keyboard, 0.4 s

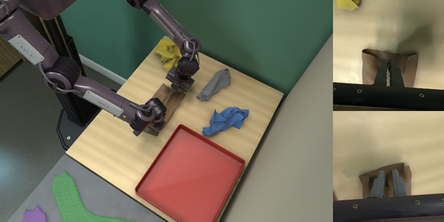R -63 1120 540, -21 97 13, -82 -25 52, 14. L 58 1121 734, -21 97 12, 82 24 -52, 6. Base. Camera 1957, 2 88 48, 100 -2 0

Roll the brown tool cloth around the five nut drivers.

R> d4 f2 s1 z4 L> d4 s2 z12
